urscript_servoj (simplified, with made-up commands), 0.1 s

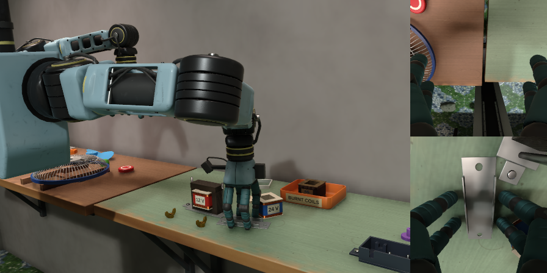R joints 98 87 -115 120 81 -75 16, 372 -366 17, 0 0 -100, 95 33 0, 45, tips 19 -31 131, 19 30 131, -19 31 132, -19 -31 132. L joints 108 31 -90 100 -73 97 -20, 440 79 226, 0 0 -100, 0 -100 0, 112, tips 19 66 131, 19 -66 131, -19 -66 131, -19 66 131. Torso joints 639. Base. Camera -332 -894 367, 73 65 -18, 65 -75 -6
right: servoj([1.7147, 1.5120, -2.0144, 2.1000, 1.4193, -1.3098, 0.2743])
right: rq_move(151)
right: set_thumb([0.019, -0.031, 0.131])
right: set_index([0.019, 0.030, 0.131])
right: set_middle([-0.019, 0.031, 0.132])
right: set_ring([-0.019, -0.031, 0.132])
left: servoj([1.8811, 0.5405, -1.5649, 1.7373, -1.2801, 1.6887, -0.3557])
left: rq_move(0)
left: set_thumb([0.019, 0.066, 0.131])
left: set_index([0.019, -0.066, 0.131])
left: set_middle([-0.019, -0.066, 0.131])
left: set_ring([-0.019, 0.066, 0.131])
set_torso([0.639])
set_base([0.000, 0.000, 0.0000])

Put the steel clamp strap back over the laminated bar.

right: servoj([1.7076, 1.5072, -2.0180, 2.0956, 1.4150, -1.2996, 0.2759])
right: set_index([0.019, 0.031, 0.131])
right: set_middle([-0.019, 0.031, 0.131])
left: servoj([1.8809, 0.5397, -1.5651, 1.7359, -1.2802, 1.6888, -0.3563])
set_base([0.000, 0.000, 0.0002])
